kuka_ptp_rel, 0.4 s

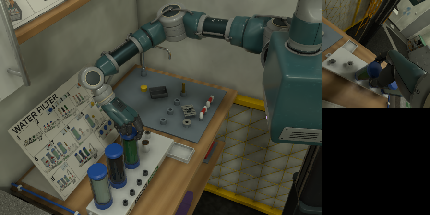R joints 86 28 -105 72 124 -91 -121, 502 -85 184, 0 0 -100, -95 33 0, 51, tips 15 14 124, 24 80 125, 6 80 125, -10 40 64, -21 39 57. Torso joints 853. Base. Camera 282 708 962, 10 -76 -64, -99 -12 -2

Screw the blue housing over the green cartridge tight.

PTP_REL {A1 1.50, A2 14.02, A3 -1.28, A4 15.70, A5 1.48, A6 28.59, A7 38.05}
GRIP(36.1)
SET_thumb({thumb_x 0.4, thumb_y 1.7, thumb_z -0.1})
SET_index({index_x 0.2, index_y -2.5, index_z -0.3})
SET_middle({middle_x 0.2, middle_y -1.5, middle_z -0.1})
SET_ring({ring_x 0.1, ring_y 0.0, ring_z -4.2})
SET_little({little_x 0.5, little_y 1.3, little_z -2.5})
SET_torso({t1 -4.8})
